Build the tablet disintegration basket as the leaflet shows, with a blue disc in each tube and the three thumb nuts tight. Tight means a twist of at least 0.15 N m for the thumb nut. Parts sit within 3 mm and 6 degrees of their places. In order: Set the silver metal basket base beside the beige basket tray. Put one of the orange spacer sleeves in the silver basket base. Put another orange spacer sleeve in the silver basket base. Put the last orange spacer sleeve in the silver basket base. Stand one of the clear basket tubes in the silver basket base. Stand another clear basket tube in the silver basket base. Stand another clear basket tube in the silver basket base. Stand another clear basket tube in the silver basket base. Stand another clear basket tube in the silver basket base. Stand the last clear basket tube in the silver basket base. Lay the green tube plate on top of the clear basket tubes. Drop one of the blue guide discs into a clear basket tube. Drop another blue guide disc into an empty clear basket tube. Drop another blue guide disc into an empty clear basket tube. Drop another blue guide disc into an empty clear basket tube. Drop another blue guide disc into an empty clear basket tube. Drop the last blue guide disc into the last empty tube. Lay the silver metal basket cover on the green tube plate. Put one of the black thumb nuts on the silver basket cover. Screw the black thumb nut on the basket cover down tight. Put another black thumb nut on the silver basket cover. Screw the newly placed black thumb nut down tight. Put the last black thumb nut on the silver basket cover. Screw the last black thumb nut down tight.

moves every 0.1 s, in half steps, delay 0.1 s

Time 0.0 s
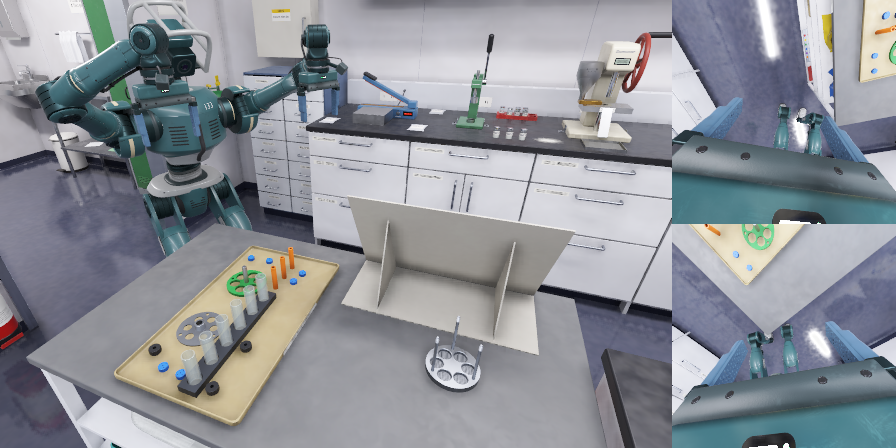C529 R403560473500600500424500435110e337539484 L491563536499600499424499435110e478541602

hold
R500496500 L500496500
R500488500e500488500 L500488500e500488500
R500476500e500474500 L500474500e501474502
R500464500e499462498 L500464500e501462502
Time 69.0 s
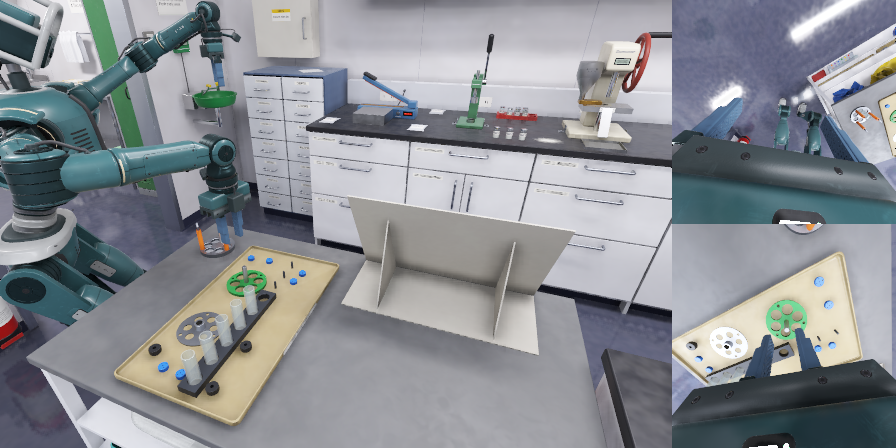C529 R440611438500600500556500583031e384551388 L401546598500600499536499407110e334525606

R546504400
R543510404
R539514413
R525522444
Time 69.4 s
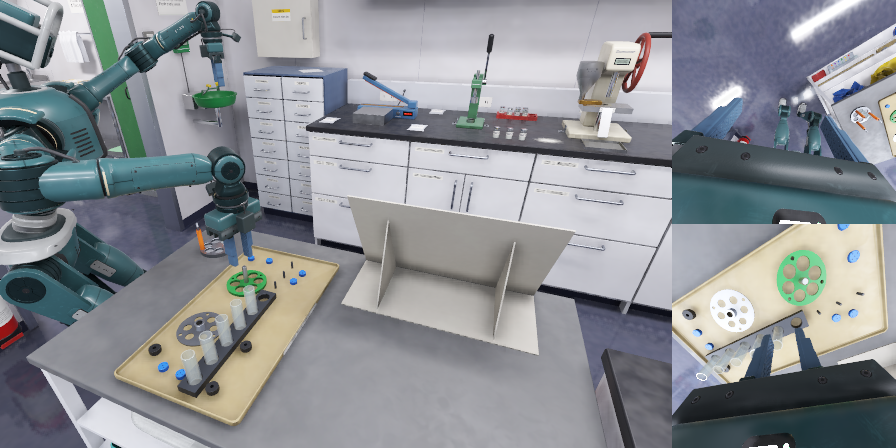C529 R449612417499600501557500582031e381552386 L401546598500600499536499407110e334524606

R512530476
R504522494
hold
hold
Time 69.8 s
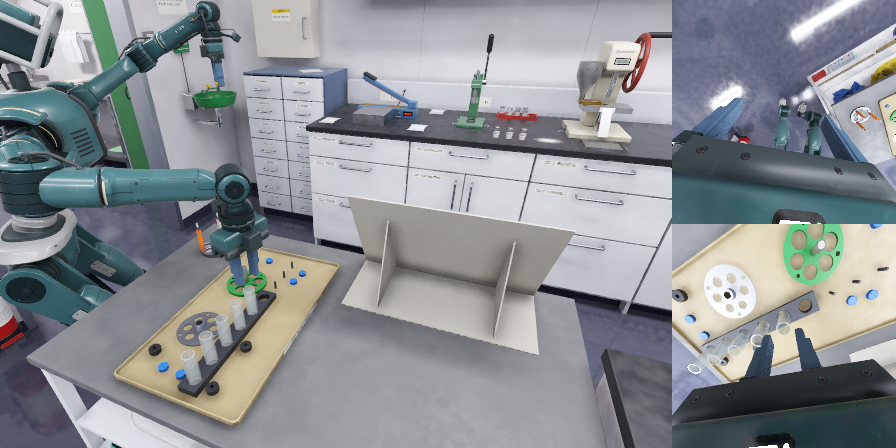C529 R453617409499600500557500582031e382553386 L401546598500600499536499407110e334524606

hold
hold
hold
R500510500
R500522500
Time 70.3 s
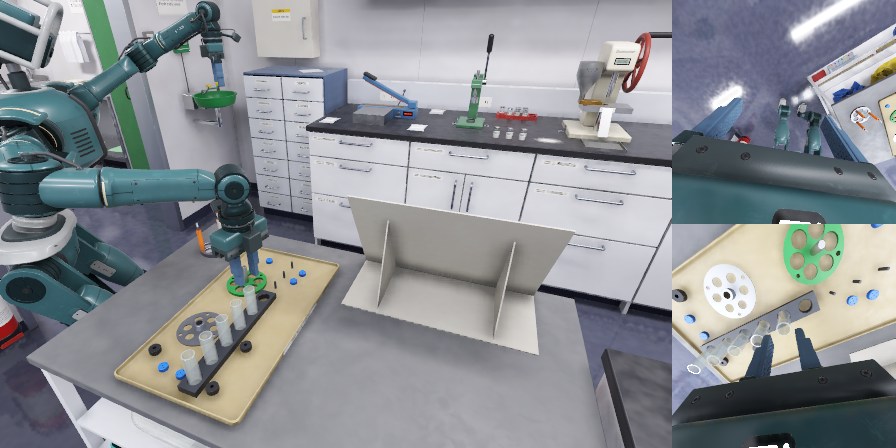C529 R453618410500600500557500582031e382553386 L401546598500600499536499407110e334524606

R500530500
R500532500
R501530502
R500528500
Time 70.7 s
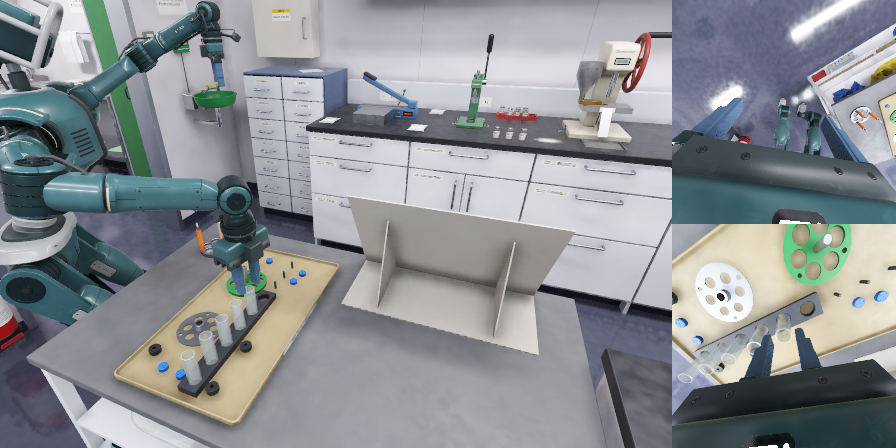C529 R453624410500600500557500582031e383554387 L401546598500600499536499407110e334524606

R500524500
R500520500
R500512500
hold
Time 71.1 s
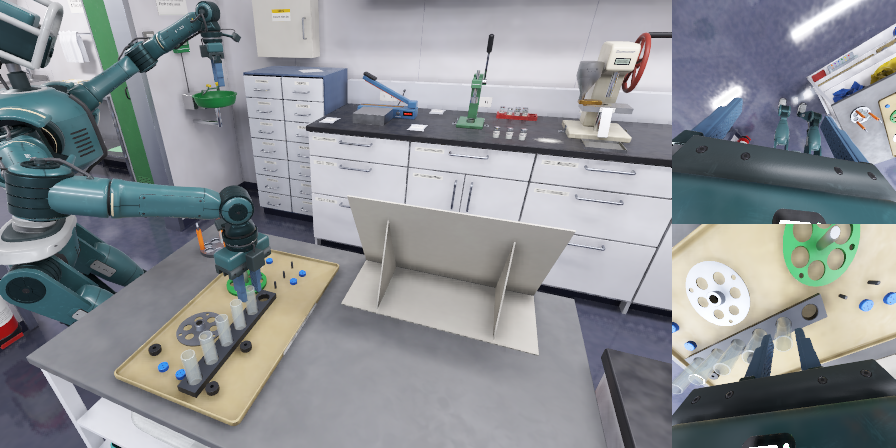C529 R453629410500600500557500582031e383556388 L401546598500600499536499407110e334524606

hold
hold
R500500500500500500488
hold
hold
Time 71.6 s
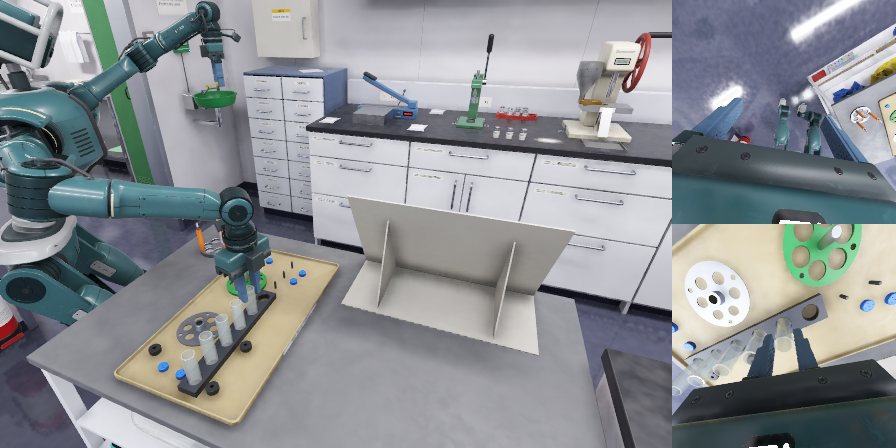C529 R453629410500600500557500582023e383556387 L401546598500600499536499407110e334524606

hold
R500492500
R500476500500500500495
R496454506
R491432518e490478494
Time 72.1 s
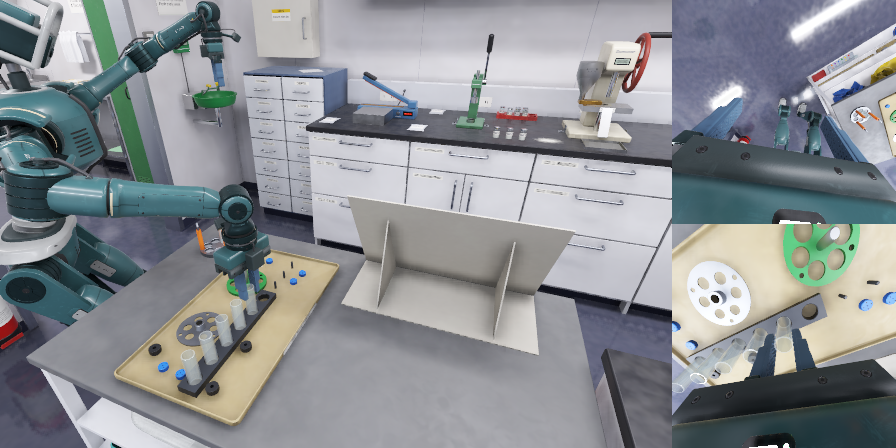C529 R453627409500600500557500582023e383555387 L401546598500600499536499407110e334524606

R480428535
R464438557
R451452572
R447460581
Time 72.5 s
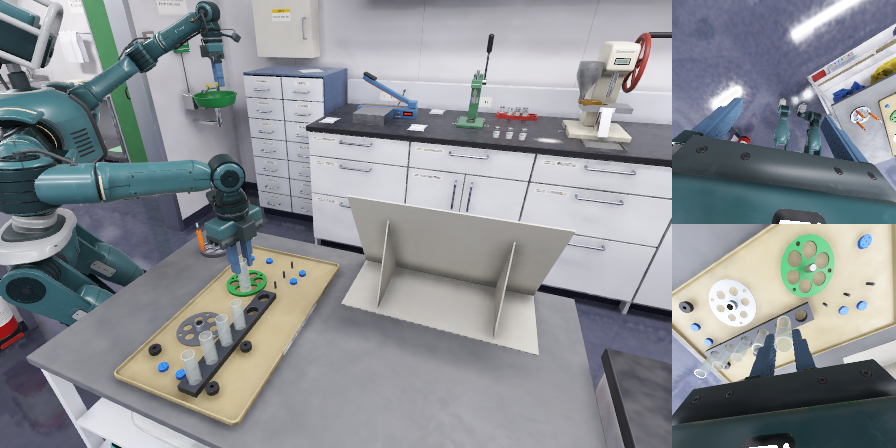C529 R448613417500600500557500582023e380552385 L400546598500600499536499407110e334524606

R446468584
R445474586
R443476587
R443478587
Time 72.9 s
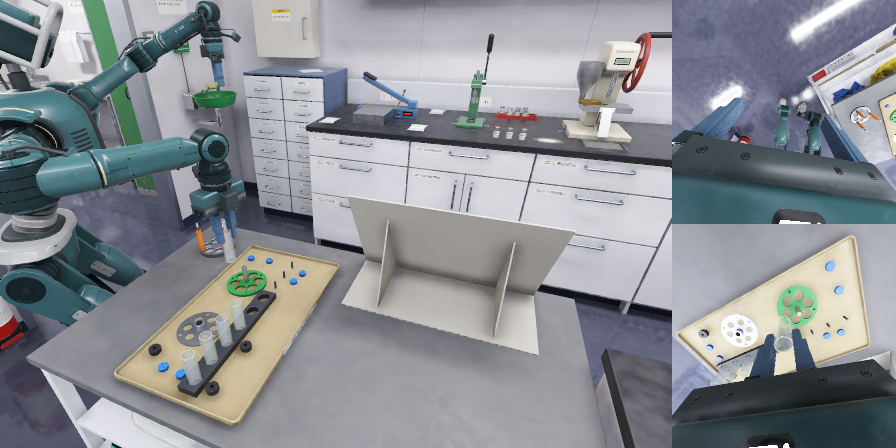C529 R435605436500600500557500582023e380550385 L401546598500600499536499407110e334524606

R443482587e523478524
R443484587e526472529
R443486587501498502500
R443488587
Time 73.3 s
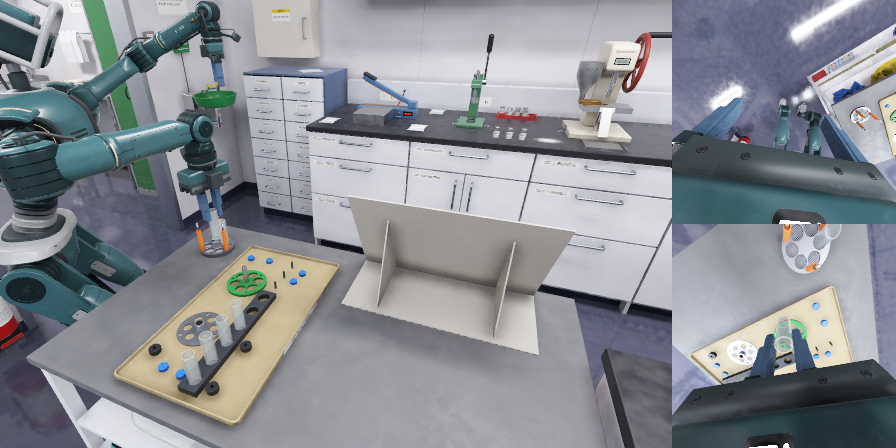C529 R423601455500600499557500582023e386545391 L401546598500600499536499407110e334525606

R445494586
R448498583500500500500
R458506564
R476520537
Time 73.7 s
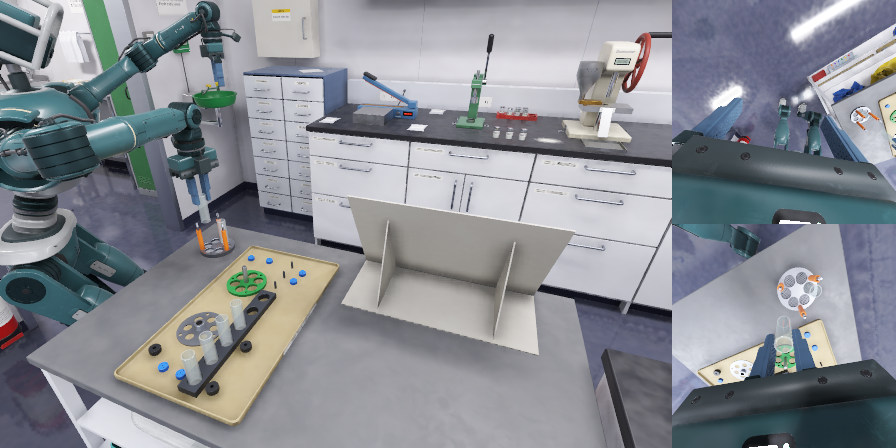C529 R413600471500600499557501582023e392542399 L401546598500600499536499407110e334525606

R489522514
hold
R500502500
hold
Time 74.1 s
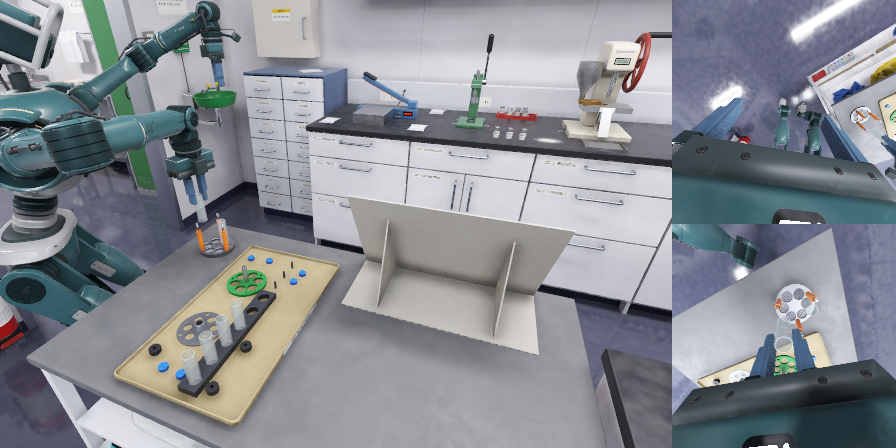C529 R409603476500600499557500582023e394542402 L401546598500600499536499407110e334525606

hold
R500518500
R500536500
R500554500
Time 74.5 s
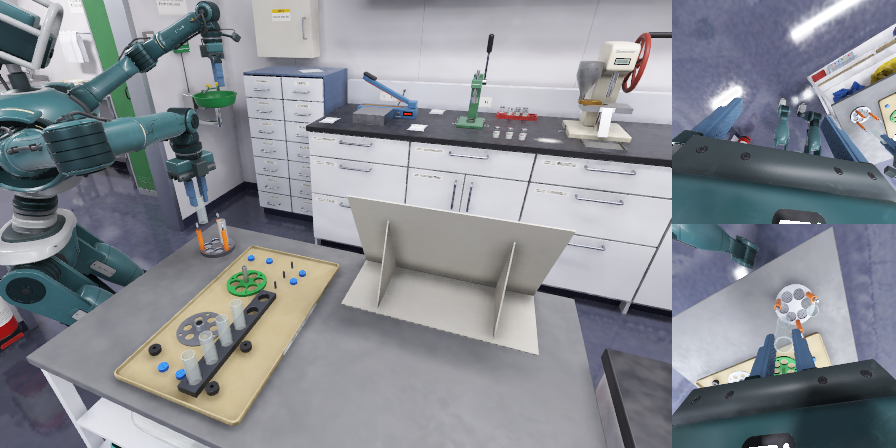C529 R409607476500600499557501582023e395543403 L400546598500600499536499407110e334525606

R500564500e508516507
R500568500
R500566500
R499558498
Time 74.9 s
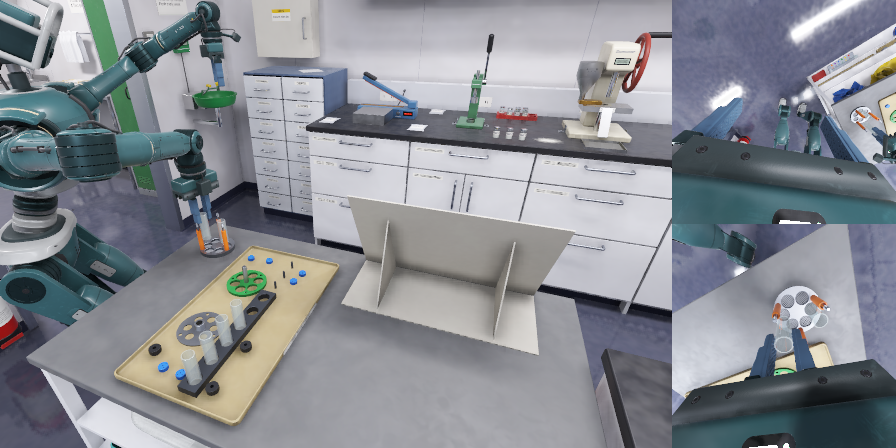C529 R409621476500600499557501583023e397547404 L401546598500600499536499407110e334525606

R500546500
R500532500
R500522500
hold
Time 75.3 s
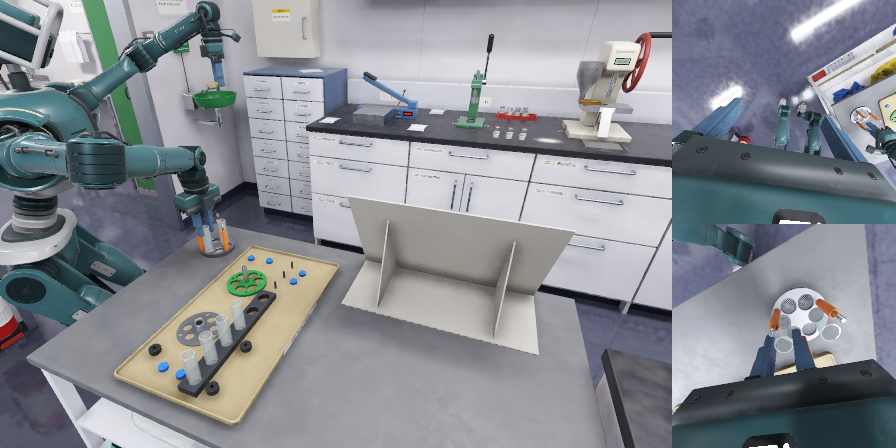C529 R409628476500600499557500582023e398550405 L401546598500600499536499407110e334525606

hold
R500500500
hold
R500500500500500500515
R500500500500500500508
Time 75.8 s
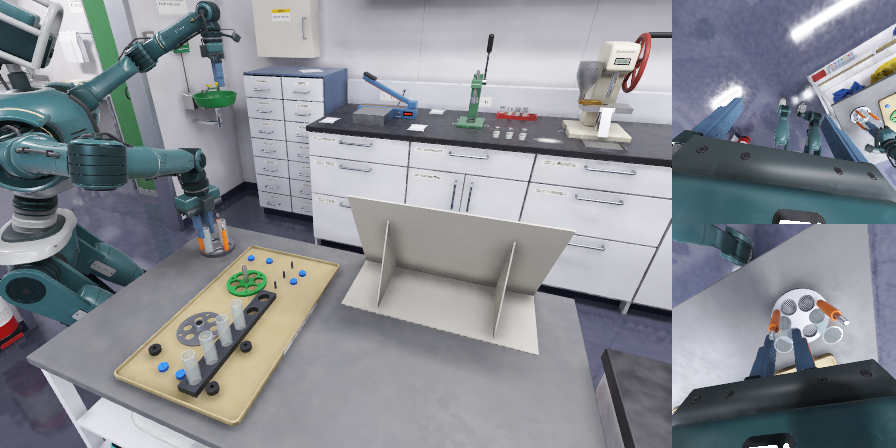C529 R409629476500600500557500582023e398551405 L401546598500600499536499407110e334525606

hold
hold
R500498500
R500484500
R501464497
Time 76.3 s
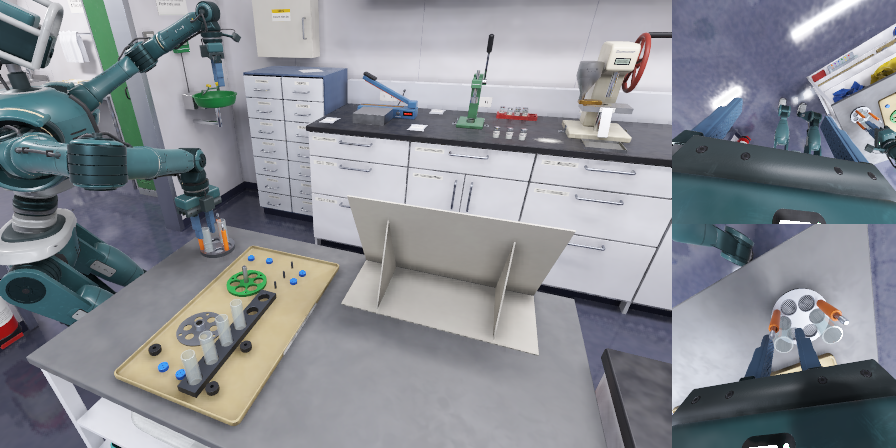C529 R409628476500600499557500582031e398550405 L401546598500600499536499407110e334525606

R509442487
R516430469e474474466
R528444441
R540468416498498501500
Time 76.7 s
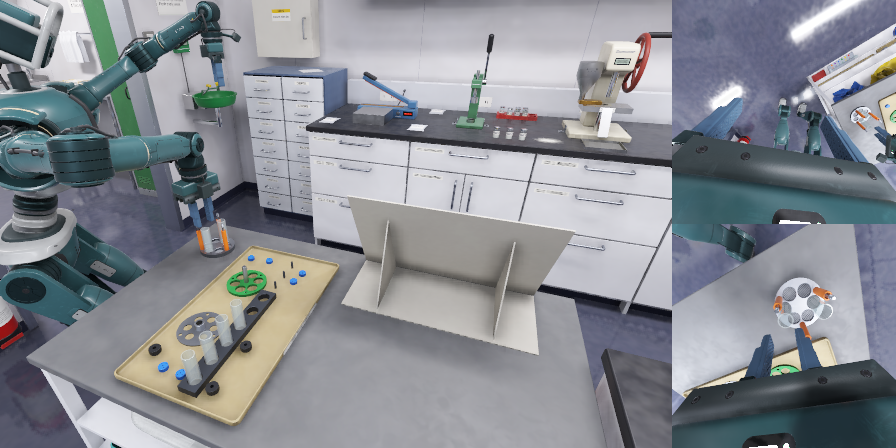C529 R413615469500600500557500583031e392547398 L400546598500600499536499407110e334524606

R549484403
R550488400500498500500
R548492401
R548494401500498500500
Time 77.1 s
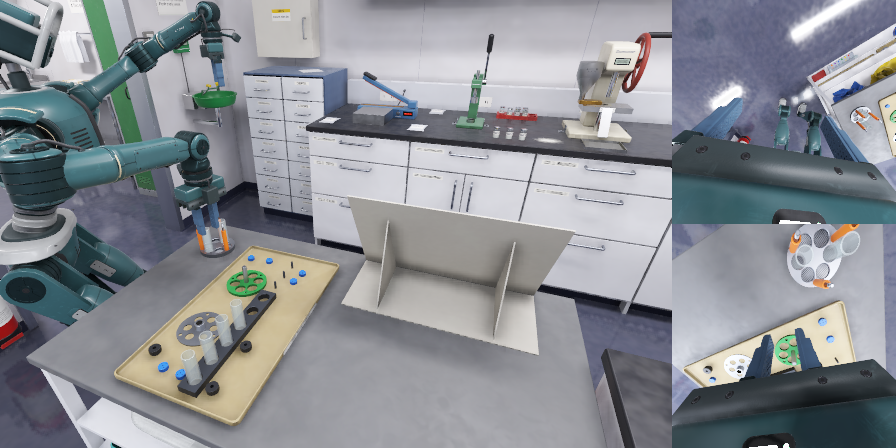C529 R422612451500600500555500583031e384550388 L401546598500600499536499407110e334524606

R550496400
R550498400499498498500
R548500401
R548500401498498501500
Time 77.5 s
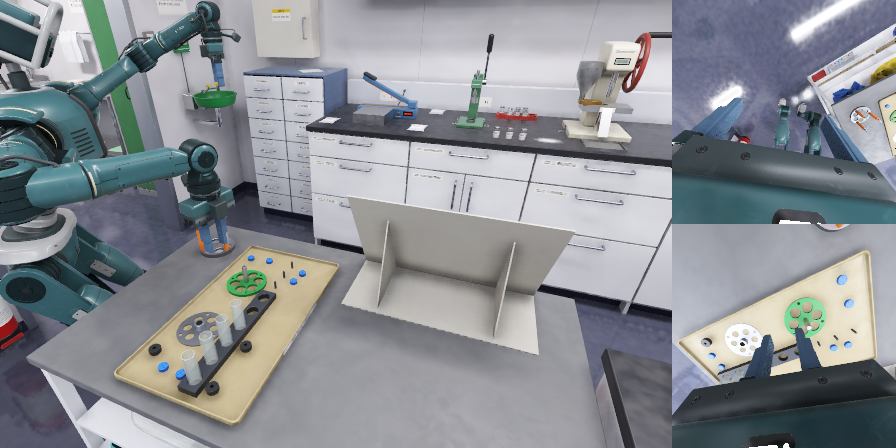C529 R434611427500600500554500584031e374554381 L401546598500600499536499407110e334524606

R550502400498498501500
R549504403499498498500
R548510406499498498500e505494504
R544514415
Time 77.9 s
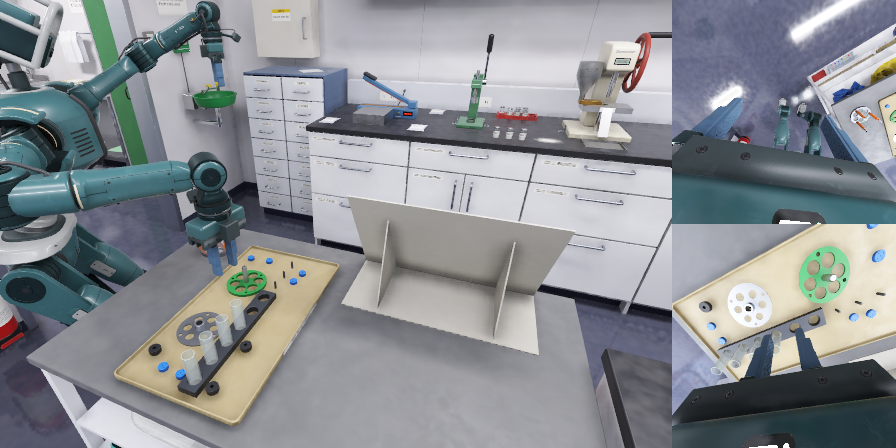C529 R443612409500600501553500585031e373555380 L401546598500600499536499407110e334524606

R530522444
R512530476
R504520495
R502508499
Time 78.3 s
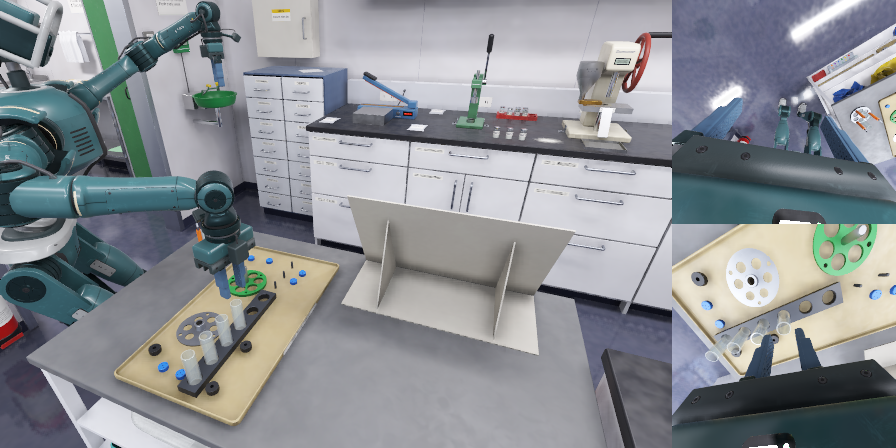C529 R448617398499600500553500585031e375554381 L401546598500600499536499407110e334524607

hold
hold
R501510502
R501522502
R498530501
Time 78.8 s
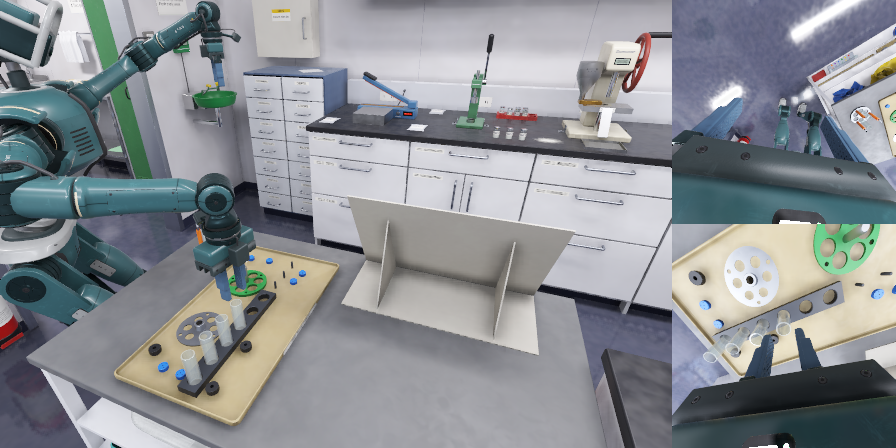C529 R449618398500600500553500585031e376554381 L400546598500600499536499407110e334524607

R498532501
R500530500
R500528500
R499524498
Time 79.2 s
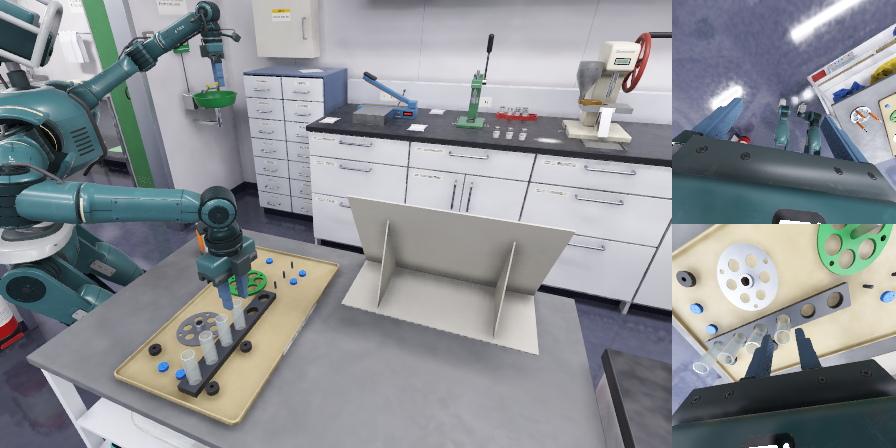C529 R449625399500600500553500585031e377556382 L401546598500600499536499407110e334524607

R500520500
R500512500
hold
hold
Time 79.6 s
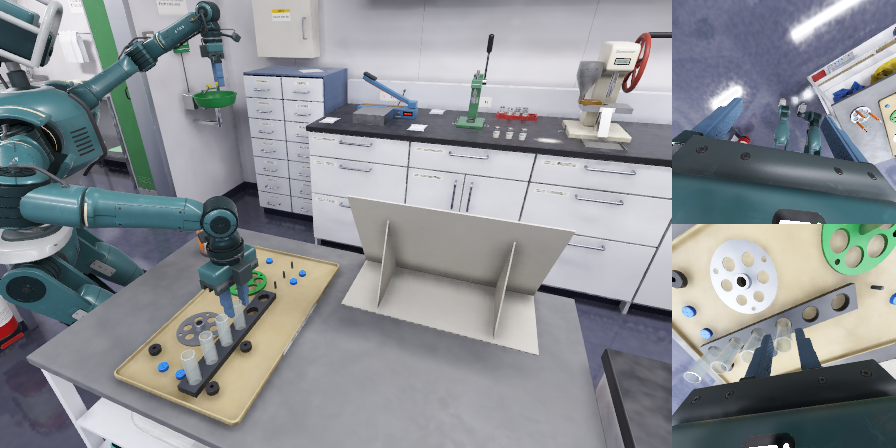C529 R449629399500600500553500585031e377556382 L401546598500600499536499407110e334524607

hold
hold
R500500500500500500488
hold
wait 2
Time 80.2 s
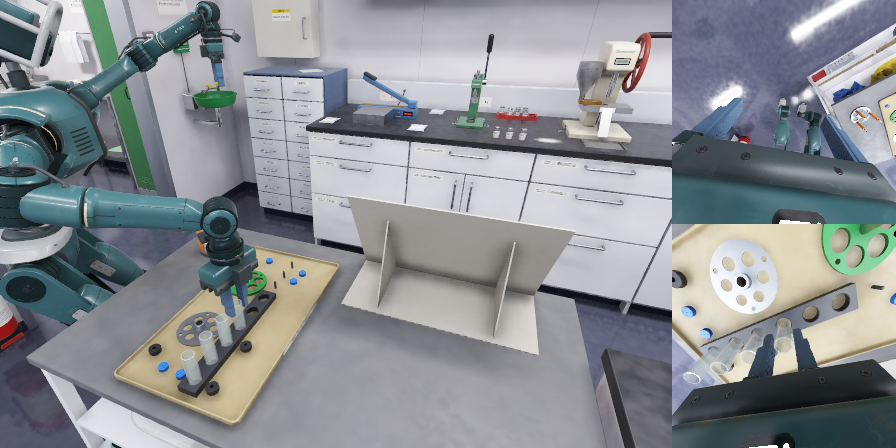C529 R449629399500600500553500585024e377556382 L401546598500600499536499407110e334524607

R500496500
R500482500500500500494
R500464504500498500500
R491444522500494500500
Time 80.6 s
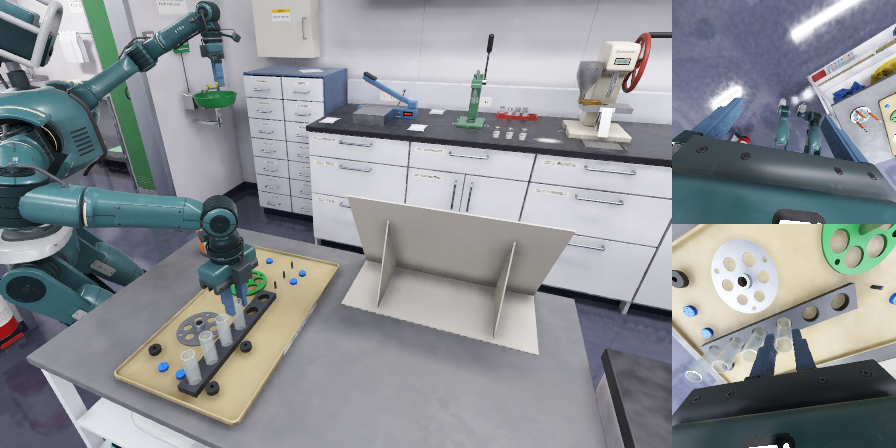C529 R448627398500600500553500585023e377556382 L401546598500600499536499407110e334524607

R482434545500488500500
R473440570500480500500
R466454587501472502500
R462466593501466502500
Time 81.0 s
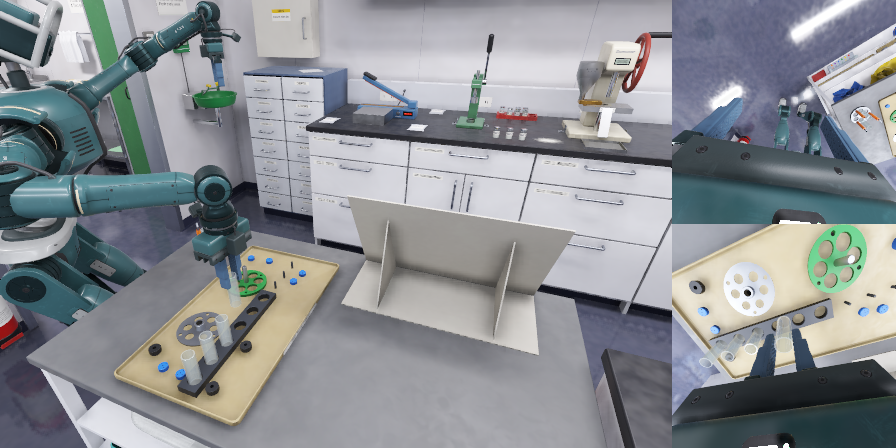C529 R444614410500600500542500591023e374554381 L400546598500600499536499407110e334524607

R461470594501464502500e509486509
R461476592501462502500e515484512
R464478588500462500500e519484515
R465480585500462500500e523482519
